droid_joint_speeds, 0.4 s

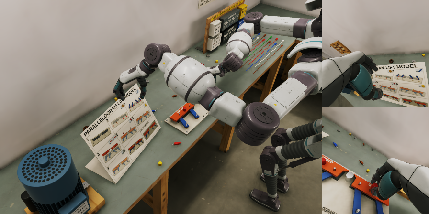R joints 107 12 -99 116 -143 95 -73, 583 177 98, 4 2 -100, 100 -3 4, 8, tips 21 43 153, 34 73 155, 8 70 154. L joints 96 88 -54 94 64 -77 45, 662 737 345, 0 0 -100, -77 -63 0, 64, tips 21 -16 153, 34 -100 155, 9 -101 154. Torso joints 421. Base. Camera -5 1363 1085, 47 -58 -67, -78 -63 0

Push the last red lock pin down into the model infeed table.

[-0.04, 0.00, -0.05, -0.03, -0.06, -0.04, 0.02, 1.00, 0.000, 0.000, 0.000, 0.000, 0.000, 0.000, 0.000, 0.000, 0.000, 0.00, 0.00, 0.00, 0.00, 0.00, 0.00, 0.00, 0.46, 0.000, 0.000, 0.000, 0.000, 0.000, 0.000, 0.000, 0.000, 0.000, 0.000, 0.000, 0.000, 0.000]
